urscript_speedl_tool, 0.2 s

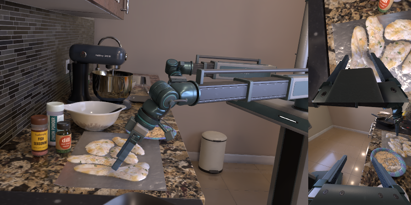R 161 282 1356, 24 47 -85, -96 0 -27, 80. L -78 377 832, -49 87 3, 5 0 100, 70. Camera 419, 2 23 97, 100 -7 0

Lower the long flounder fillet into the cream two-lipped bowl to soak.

speedl(in_tool([0.000, 0.000, 0.000, 0.00, 0.00, 0.00]), a=5) # right
rq_move(0) # right
speedl(in_tool([0.000, 0.000, 0.000, 0.00, 0.00, 0.00]), a=5) # left
rq_move(32) # left
